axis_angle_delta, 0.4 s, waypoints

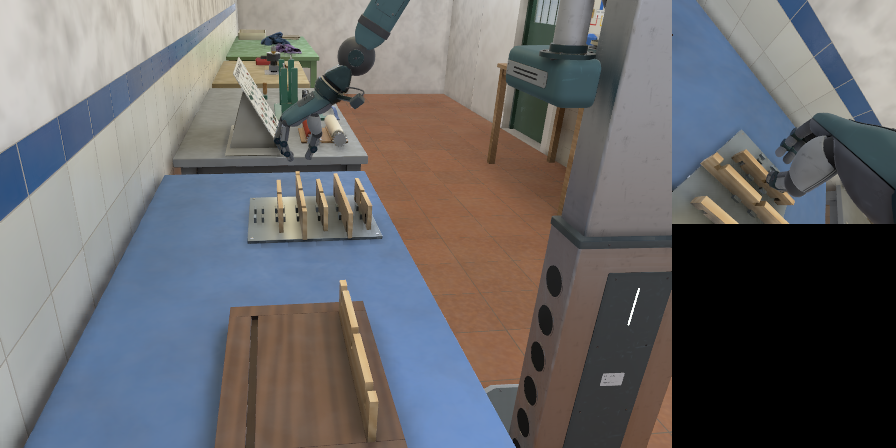R 149 624 176, 16 1 -99, -6 100 0, 23, tips 15 28 124, 21 66 126, 4 66 125. Base. Camera -959 643 507, 91 -8 -41, -8 -100 2

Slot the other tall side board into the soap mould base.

position: -0.1 0.0 0.1; rotation: 0.04 -0.99 -0.14 0.2; gripper: 2.3; thumb: -0.1 0.0 0.0; index: 0.0 0.0 0.0; middle: 0.0 0.0 0.0
base: 3.3 0.0 -0.9
